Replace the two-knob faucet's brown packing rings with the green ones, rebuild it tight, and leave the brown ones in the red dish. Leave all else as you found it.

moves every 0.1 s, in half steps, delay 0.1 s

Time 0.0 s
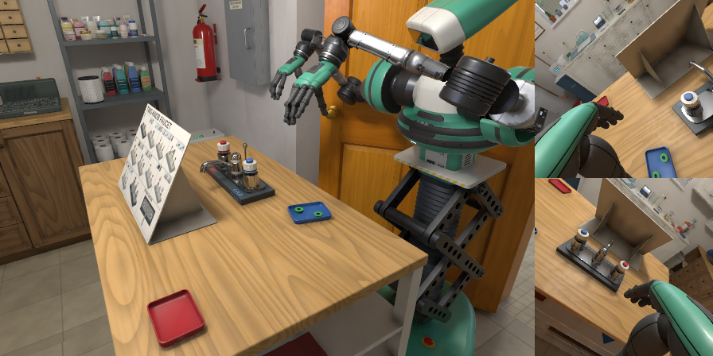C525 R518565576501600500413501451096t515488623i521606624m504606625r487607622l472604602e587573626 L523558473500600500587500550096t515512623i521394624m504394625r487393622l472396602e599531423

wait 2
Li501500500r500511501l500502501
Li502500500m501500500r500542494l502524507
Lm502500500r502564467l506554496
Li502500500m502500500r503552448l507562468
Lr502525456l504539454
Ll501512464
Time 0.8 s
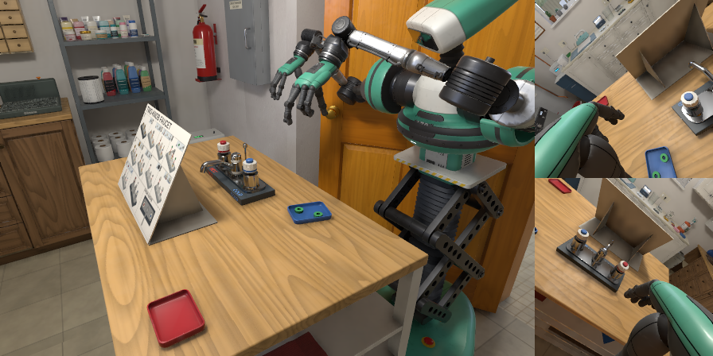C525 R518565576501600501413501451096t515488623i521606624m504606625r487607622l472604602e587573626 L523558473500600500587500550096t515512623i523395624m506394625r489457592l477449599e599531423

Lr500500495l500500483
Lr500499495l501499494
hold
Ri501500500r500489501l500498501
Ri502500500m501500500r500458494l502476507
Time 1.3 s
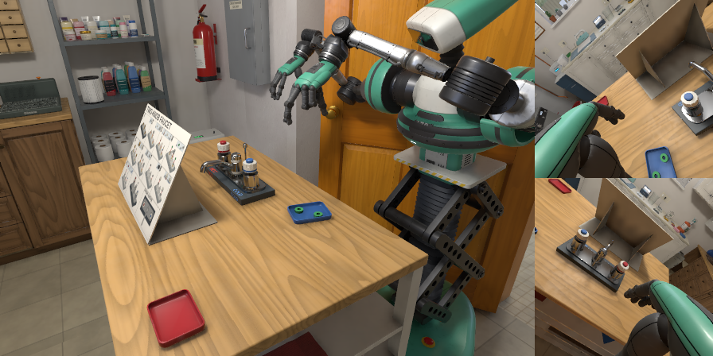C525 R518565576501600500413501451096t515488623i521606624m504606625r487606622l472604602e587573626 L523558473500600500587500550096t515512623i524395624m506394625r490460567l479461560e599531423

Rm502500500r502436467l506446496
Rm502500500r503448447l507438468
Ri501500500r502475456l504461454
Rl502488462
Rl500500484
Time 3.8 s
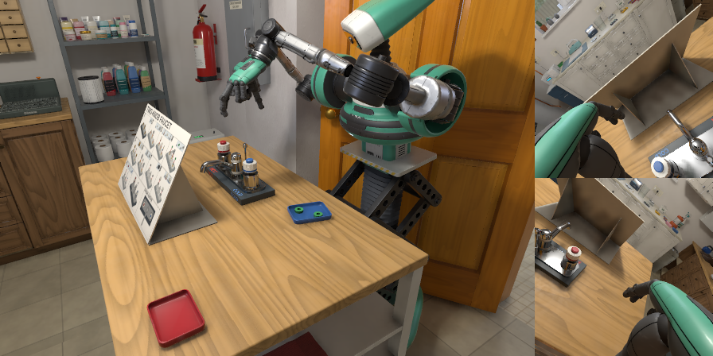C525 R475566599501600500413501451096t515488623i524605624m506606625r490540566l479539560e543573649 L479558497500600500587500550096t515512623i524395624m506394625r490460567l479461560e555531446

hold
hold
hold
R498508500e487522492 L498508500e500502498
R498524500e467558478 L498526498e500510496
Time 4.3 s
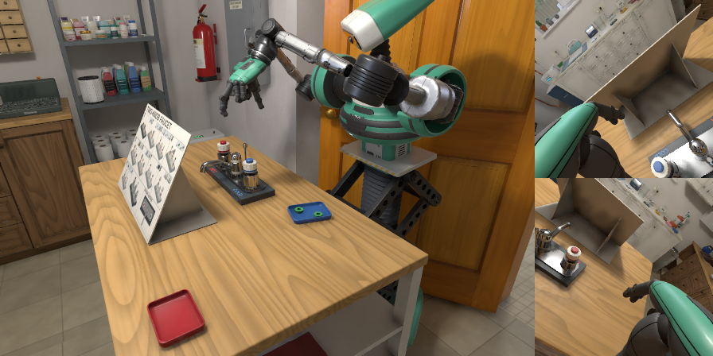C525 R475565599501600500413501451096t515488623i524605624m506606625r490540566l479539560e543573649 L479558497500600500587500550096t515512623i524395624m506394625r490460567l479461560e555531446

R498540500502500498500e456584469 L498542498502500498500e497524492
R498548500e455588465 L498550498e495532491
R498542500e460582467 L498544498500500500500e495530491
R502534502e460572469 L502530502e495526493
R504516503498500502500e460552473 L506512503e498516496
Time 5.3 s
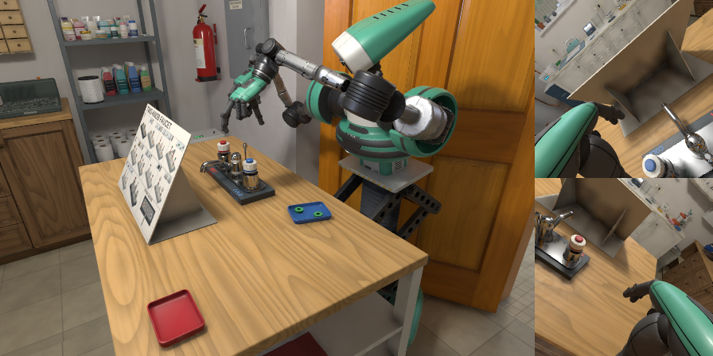C525 R475578599501600500413501450096t515488623i524605624m506606625r490540566l479539560e528600638 L479570497500600499587500550096t515512623i524395624m506394625r490460567l479461560e554539444

L500506498500506500500t500495501i500509501m500506500
L502514498500514500500t500489501i500514501m500511500
L504524498500526500500t500489501i500514500m500512500
L505534495500538500500t500487500i500511500m500512500
L507542493502546500500t500488500i500505500m500512500
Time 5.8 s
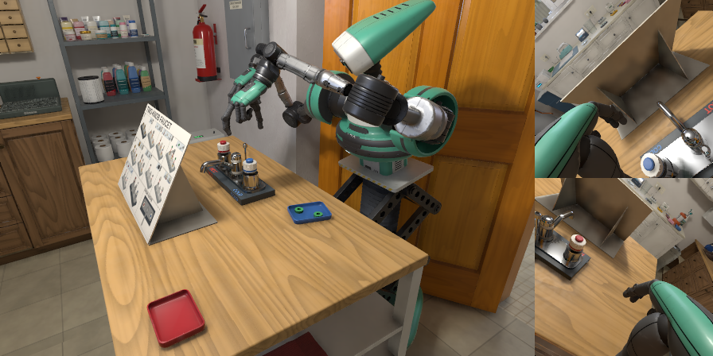C525 R475578600501600500413501450096t515488623i524605624m506606625r490540566l479539560e528601638 L480573497500600500592500540082t515503624i524408625m506404625r490460567l479461560e555542441

L507546493502550500500t500494500i500506500m500506500
L507546493500550500500t500494500m500505500
L505544493500546500500t500494500r500500499
L505536495502538500500t501479498i499509500m500510499r500500497l500500498
L504524498502528500500t500498500i500502500m500502500r500500499l500501500
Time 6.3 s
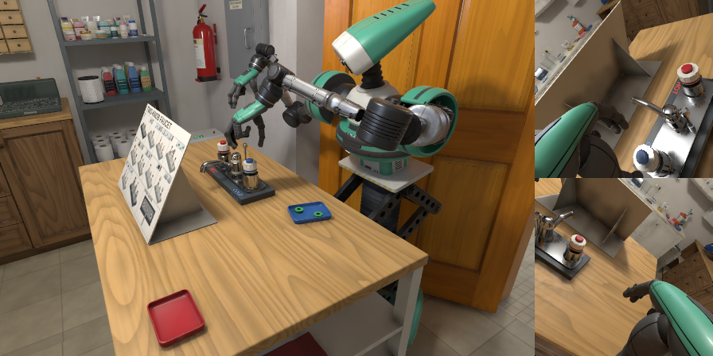C525 R475578599501600500413501450096t515488623i524605624m506606625r490540566l479539560e528601638 L481585495500600500600500496060t515491624i524416625m506415625r490460567l479461560e561553430

L502514498500518500500t500504500i500499500
L502506500r500500501l500500501
hold
L500500500i500499500
hold
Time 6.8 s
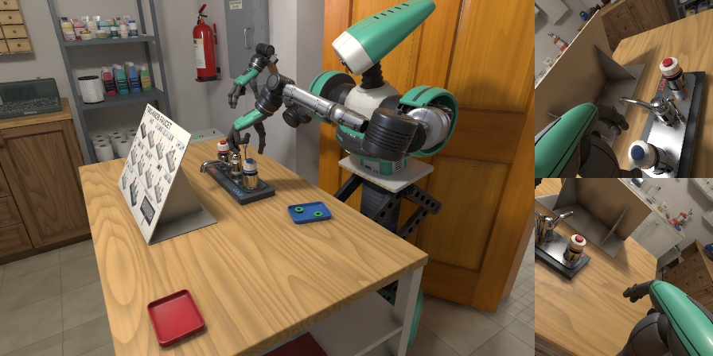C525 R475578599501600500413501451096t515488623i524605624m506606625r490540566l479539560e528601638 L482589495500600500598500482057t515489624i524417625m506417625r490460566l478461560e562556427

L500506500
L502518498
L502532498
L502544498
L502544498t500494500i500506500m500506500
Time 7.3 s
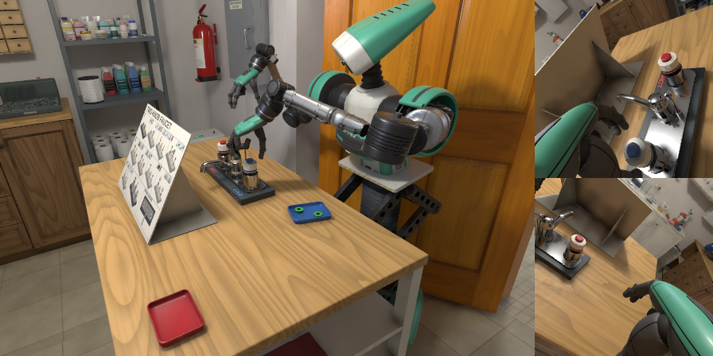C525 R475578599501600500413501450096t515488623i524605624m506606625r490540566l479539560e528601638 L482594494500600500598500482057t515489624i524417625m506417625r490460566l478461560e563558427

L500536500t500488500i500511500m500511500
L500522500t500488500i500512500m500512500
L500510500500502500500t500489500i500512500m500512500
Lt500503500i500505500m500505500
Lt500501500i500501500m500501500
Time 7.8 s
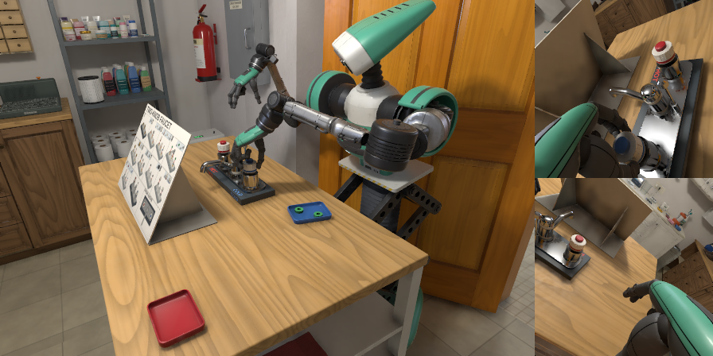C525 R475578599501600500413501451096t515488623i524605624m506606625r490540566l479539560e528601638 L482601494500600500598500481035t515480625i524429626m506430626r490460566l478461560e563562426

Lt501484496i499507498m500506497r500500499l501500499
Lt503467490i498514496m500513494r500500497l501500497
L502500500t504457483i497520493m499518492
L502496500t504459484r500500497
L500492500t504459484i497522493m499520492r500500497l501500498
L500488498l501500498
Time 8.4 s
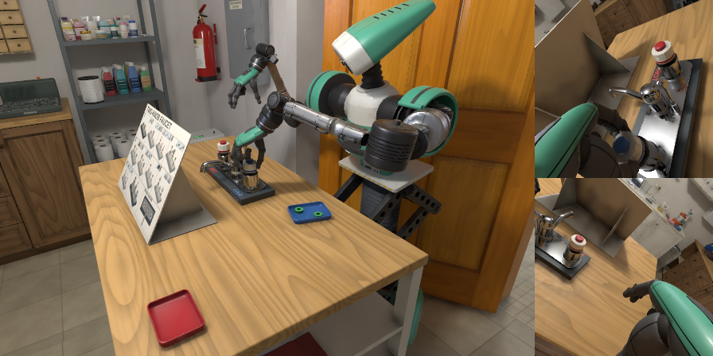C525 R475578599501600500413501451096t515488623i524605624m506606625r490540566l479539560e528601638 L482601494500600500598500481032t515478624i523430625m505431625r490460563l479461557e563562426

L500482498r500500497l500500498
L500478498r500500497l500500498
L502480500
L500488500m501519492r500499498l500499498
L500490500
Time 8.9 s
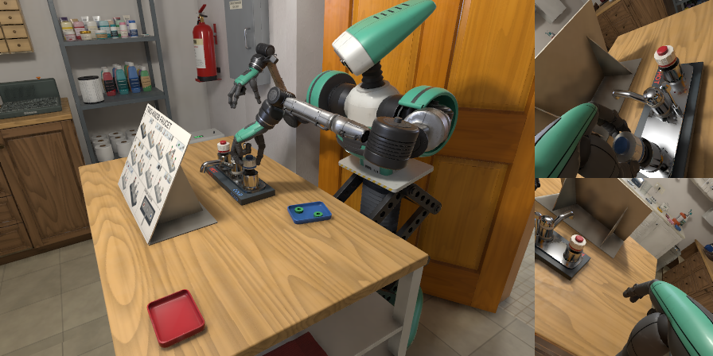C525 R475578599501600500413501451096t515488623i524605624m506606625r490540566l479539560e528600638 L482597494500600500598500481032t516478624i523430625m505432625r490460559l479461554e563561426

L500490500
Lt503459483r500499498l500499499
hold
hold
L502496500r499498499l500499499
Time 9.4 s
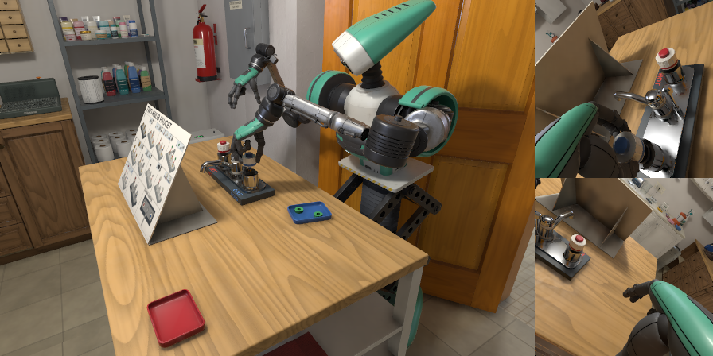C525 R475578599501600500413501450096t515488623i524605624m506606625r490540566l479539560e528601638 L482596494500600500598500481032t515478624i523430625m506432625r490459557l478459552e563560426

L501480494
L504466483
L513476456500490500500
L519500429500480500500
L524520414500478500500
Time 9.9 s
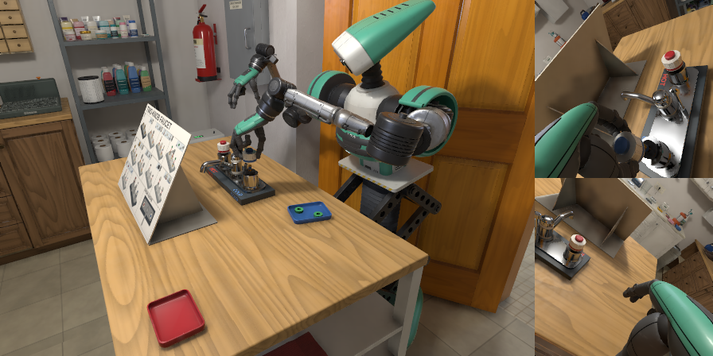C525 R475578600501600500413501451096t515488623i524605624m506606625r490540566l479539560e528601638 L483591489500600500599500484032t515478624i524430625m506431625r490457556l478458551e566558424

L523532410500478500500
L523540410500478500500
L524544414500478498500e559514473
L524548414500478498500
L522546415500478500500
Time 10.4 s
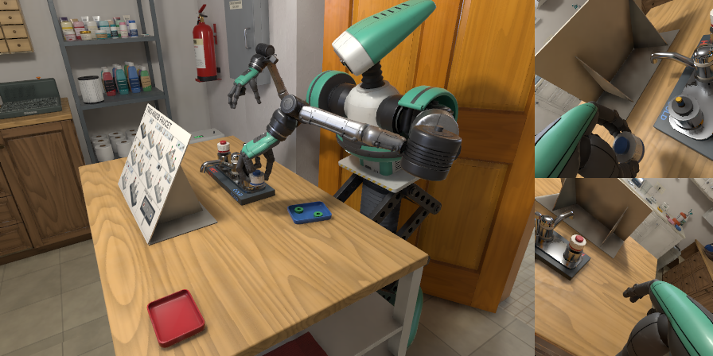C525 R475578599501600500413501451096t515488623i524605624m506606625r490540566l479539560e528600638 L489600465500600501600500505032t515478624i524430625m506431625r490457556l478458551e581563415

L522548415500478500500
L522548417500478500500t503468489i498516495m500515494
L519556429500482500500t501489498i499506499m500505499
L515560446498488500500t500501500i500499500m500499500
L508554471498494500500t500501500
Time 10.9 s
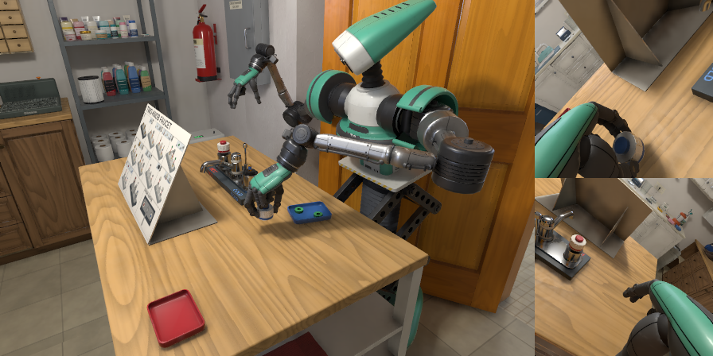C525 R475578599501600500413501450096t515488623i524605624m506606625r490540566l479539560e528600638 L495614443500600501597500524033t515479624i524430625m506431625r490457556l478458551e596568410

L503540490
L500522498
Lt500491499i500504499m500504499r501503510l501503508
Lt501480496i499509498m500508497r500502507l501503506
Lt502469491i498514496m500514495r500501503l501501503
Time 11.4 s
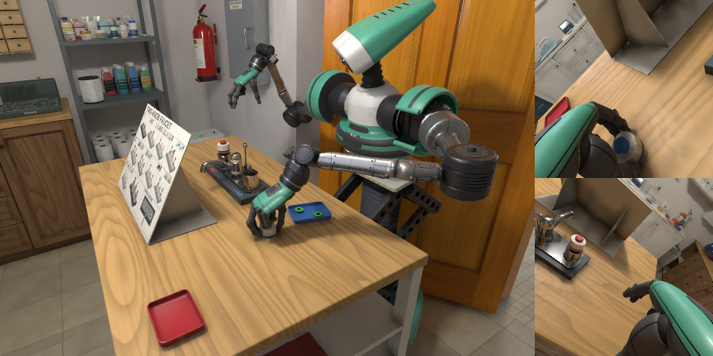C525 R475578599501600500413501451096t515488623i524605624m506606625r490540566l479539560e528600638 L496623439500600500596500527036t515481624i524429625m506430625r490458557l478459552e598572410

Lt502475493i498512497m500512496
Lt501492499i500504499m500504499
L500498500t500502500i500499500m500499500l500500499
L500496500t500503500i500498500m500498500
L500494500t500503500i500497500m500498500
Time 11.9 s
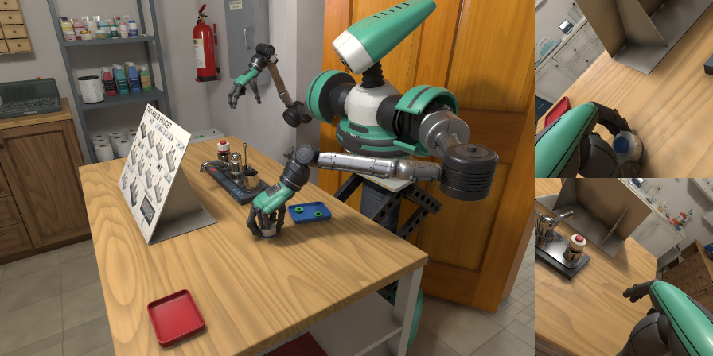C525 R475578599501600500413501451096t515488623i524605624m506606625r490540566l479539560e528600638 L496623439500600500596500527036t515480624i524429625m506429625r490459561l478460555e598572410

L500492500t500503500i500497500m500497500
L500486500
L500470500t500507500i500493500m500491500r500500502l500500502
L499452504t500511500i500488500m500487500
L496436519500502500500t500509500r500499503
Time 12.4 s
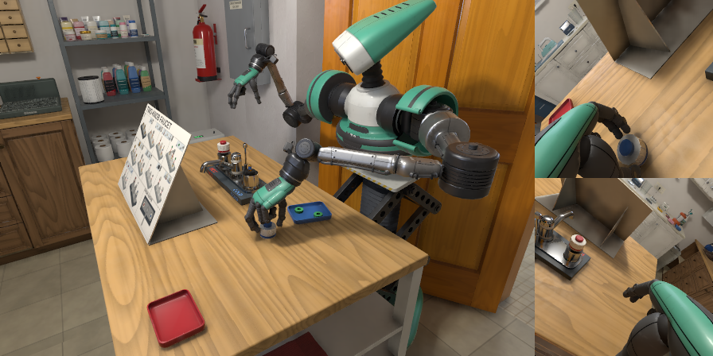C525 R475578599501600500413501451096t515488623i524605624m506606625r490540566l479539560e528600638 L496618439500600500596500527048t515486624i524423625m506422625r490459561l478460556e598571410

L491426537500506498500t500505500r500500502l500500502e476468503
L483436560500514498500r500500502
L480454581500520500500r500500502
L477464591500524500500r500500502l501500501
L475468594500524500500
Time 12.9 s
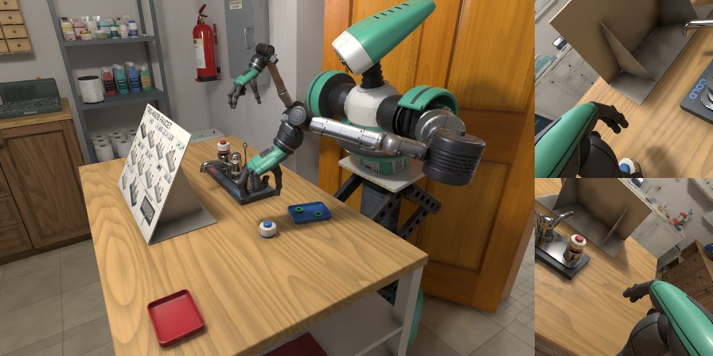C525 R475578599501600500413501451096t515488623i524605624m506606625r490540566l479539560e528600638 L492602454500600500599500515064t515493624i524414625m506414625r490459565l478460558e590564412

L475466594502522500500r500501501
L475468594502522500500l500501501
L475470594500522502500
L476474596500524502500
L477486590500522500500e446482537
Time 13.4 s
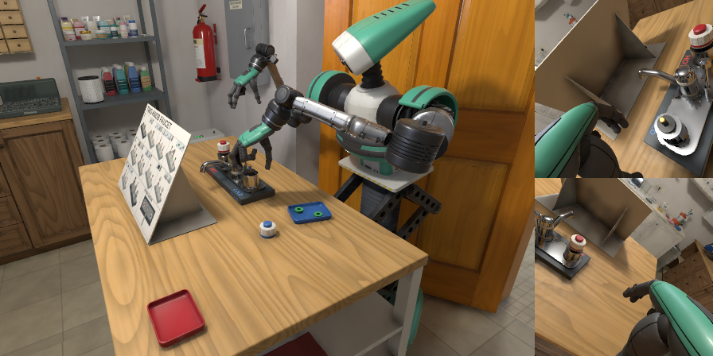C525 R475578599501600500413501451096t515488623i524605624m506606625r490540566l479539560e528600638 L486594480500600500600500494064t515493624i524414625m506414625r490460566l478461560e573560419

L480502579500520500500e452488536
L488522550e472508520
L496534519502504502500e491518505
L500524502
hold
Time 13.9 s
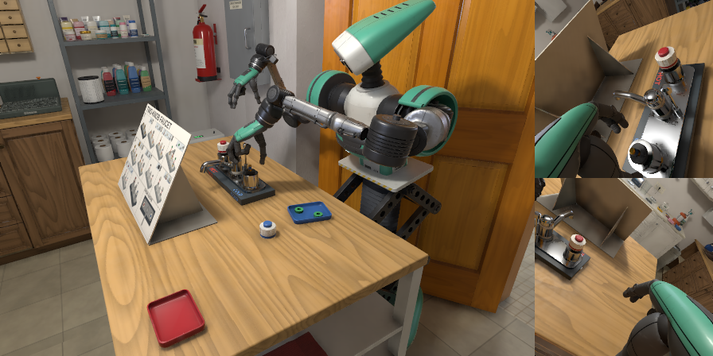C525 R475578600501600500413501451096t515488623i524605624m506606625r490540566l479539560e528600638 L482598495500600500598500482064t515493624i524414625m506414625r490460566l478461560e563560426

L502500500500500500500
hold
L500502500
L500514500
L500526500
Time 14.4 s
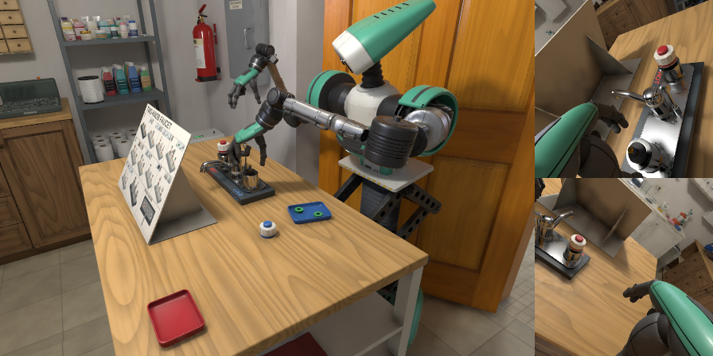C525 R475578599501600500413501451096t515488623i524605624m506606625r490540566l479539560e528600638 L482599494500600500598500482064t515493624i524414625m506414625r490460566l478461560e563560426

L500540500
L500548500t500497500i500504500m500503500
L502542500t500492500i500509500m500508500
L502530500t500488500i500513500m500512500
L500516500t500488500i500512500m500512500
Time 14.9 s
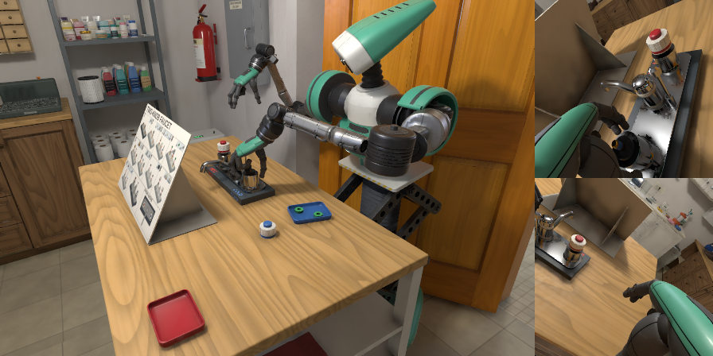C525 R475578599501600500413501451096t515488623i524605624m506606625r490540566l479539560e528600638 L482609494500600500598500482054t515489624i524420625m506419625r490460566l478461560e563565425

L500504500500502500500t500490500i499505500m500505500
Lt500501500i499500500m500500499
Lt501495499i499502500m500502499r500500499l501500499
Lt501490498i499506499m500506498r500500497l501500497
Lt501486498i499507499m500507499
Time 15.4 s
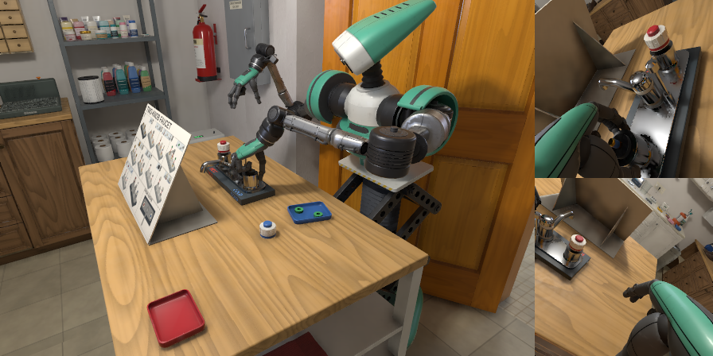C525 R475578599501600500413501451096t515488623i524605624m506606625r490540566l479539560e528600638 L482611494500600500598500481044t515484624i524425626m506424625r490460566l479461559e563566425

L500496500r500500497
L500480500t501485498i500509499m500508499r500500497l501499497
L500458500
L502432500r500500497
L502414498i499508499r500500497l500500498
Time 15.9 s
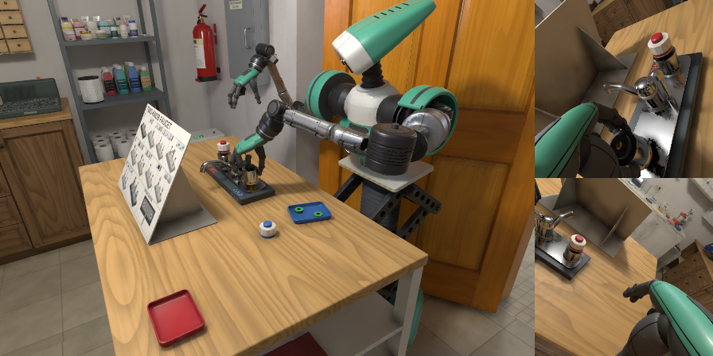C525 R475578599501600500413501451096t515488623i524605624m506606625r490540566l479539560e528600638 L482605494500600501598500481042t515483624i524426626m507426626r490460561l479460555e563564425

L498412486500498500500
L494422468500494500500m499507498r500499497l500500498
L491460441500488500500
L488502417498482500500
L487528409500480498500r500499499l500499499
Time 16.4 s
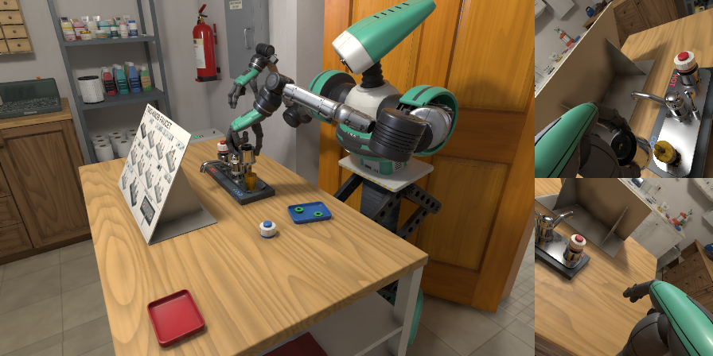C525 R475578600501600500413501451096t515488623i524605624m506606625r490540566l479539560e528600638 L481588485500600500599500487042t515483624i524426626m506426626r490459557l479460552e565556425

L487536409500480500500
L487540411500480500500
L487544413498482500500r499499499l500499499
L487544413498482500500
L487544411500480500500
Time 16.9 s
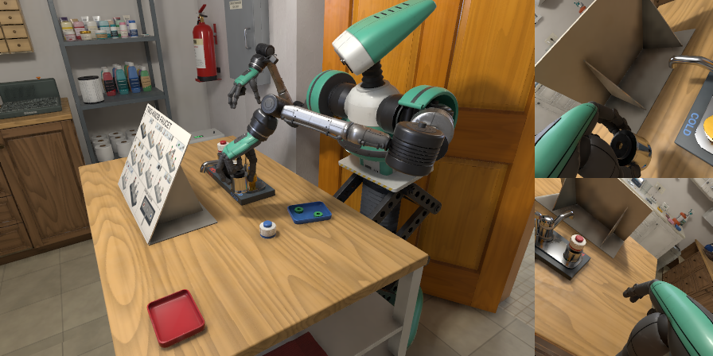C525 R475578599501600500413501451096t515488623i524605624m506606625r490540566l479539560e528600638 L476598460500600500600500506042t515483624i524426626m506426626r490458556l478459551e573562419

L487544413500480500500
L488546417500482500500
L489552431498486502500
L493558446498488502500
L496552470
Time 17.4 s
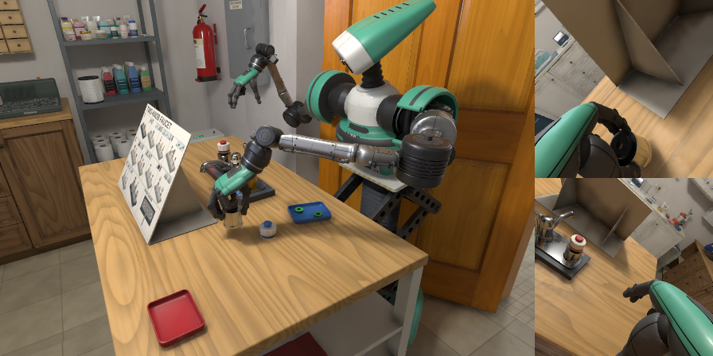C525 R475578599501600500413501451096t515488623i524605624m506606625r490540566l479539560e528600638 L473612439500600500598500522042t515483624i524426626m506426626r490458556l478458551e578567416

L499540490500498500500
L500522500
hold
hold
hold
Lt500492499i499504499m500503499
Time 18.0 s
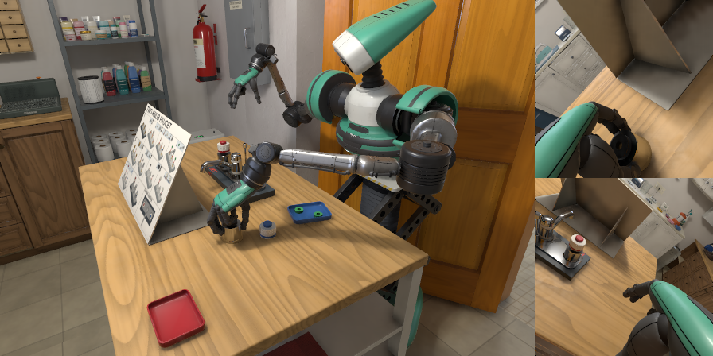C525 R475578599501600500413501450096t515488623i524605624m506606625r490540566l479539560e528600638 L473619436500600500597500524042t515484624i524427626m506426625r490458556l478458551e578571416

L500498500t501500500i500500501m500501500
Lt500501500i500499500m500499500
L500496500t500502500i500499500m500498500
L502492500t500502500i500498499m500498500
L502484500t500502500i500497500m500497500
L500468500t500507500i500490500m500492500r500500503l500501503
L500452504t500507500i500489500m500491500r500501504
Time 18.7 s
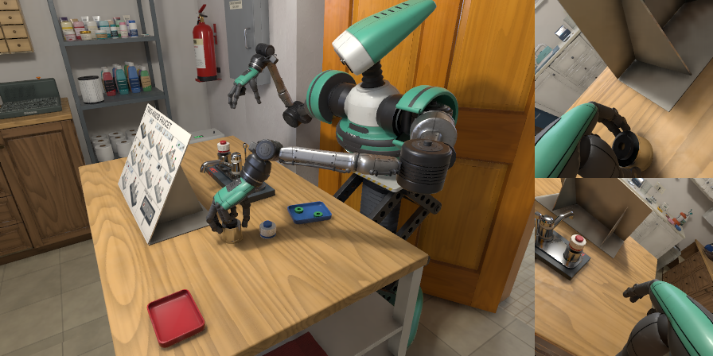C525 R475578599501600500413501451096t515488623i524605624m506606625r490540566l479539560e528600638 L473617436500600500597500524049t515487625i524423626m506422626r490458556l478458551e578570416

L502436520500504500500t500505500i500492500r500502508l501502506
L507426541500510500500l501501503
L511442569500516500500l500500502e491470505
L513462591500524500500r500500502l500500502
L514474599500526500500r500500502
